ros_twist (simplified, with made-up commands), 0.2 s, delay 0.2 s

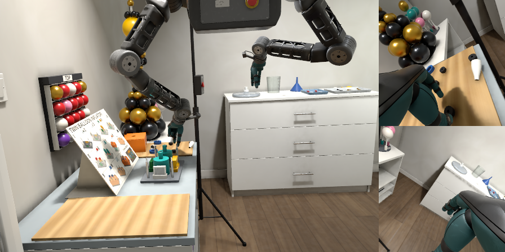R 370 -138 324, 0 0 -100, 100 -1 0, 96, tips 15 -12 123, 21 106 124, 4 106 125, -13 107 122. L 228 284 64, 0 12 -99, -91 -42 -5, 23, tips 15 -21 125, 15 -73 125, 6 -44 74, -10 -40 66. Base. Camera -1239 100 476, 97 7 -22, 6 -100 -6

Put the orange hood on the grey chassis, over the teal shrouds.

right_twist: {linear: {x: 0.000, y: 0.000, z: 0.000}, angular: {x: 0.00, y: 0.00, z: 0.00}}
right_gripper: {position: 0.096}
right_thumb: {thumb_x: 0.000, thumb_y: 0.000, thumb_z: 0.000}
right_index: {index_x: 0.000, index_y: 0.000, index_z: 0.000}
right_middle: {middle_x: 0.000, middle_y: 0.000, middle_z: 0.000}
right_ring: {ring_x: 0.000, ring_y: 0.000, ring_z: 0.000}
left_twist: {linear: {x: -0.002, y: -0.001, z: 0.002}, angular: {x: -0.01, y: 0.00, z: 0.01}}
left_gripper: {position: 0.022}
left_thumb: {thumb_x: 0.000, thumb_y: 0.000, thumb_z: 0.000}
left_index: {index_x: 0.000, index_y: 0.000, index_z: 0.000}
left_middle: {middle_x: 0.000, middle_y: 0.000, middle_z: 0.000}
left_ring: {ring_x: 0.000, ring_y: 0.000, ring_z: 0.000}
cmd_vel: {linear: {x: 0.000, y: 0.000}, angular: {z: 0.00}}
